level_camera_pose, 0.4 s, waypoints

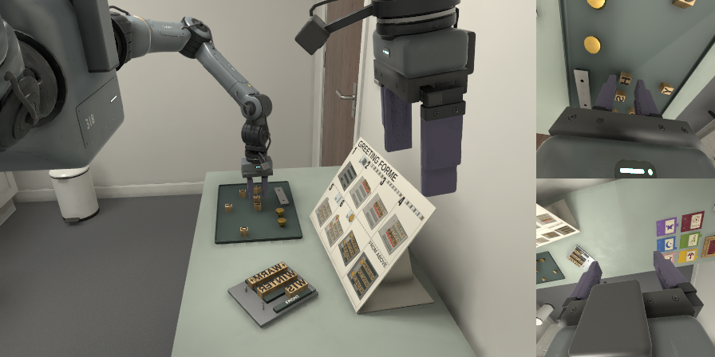R 143 165 365, 15 99 0, 5 -1 -100, 94. L -48 630 1136, 0 100 0, -99 0 -15, 34. Base. Camera 697, -1 45 89, 100 2 0
R536541341515599500505499400094 L488657534500600500401500485034 B500500500

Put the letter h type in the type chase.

L487662538500600500400500492034
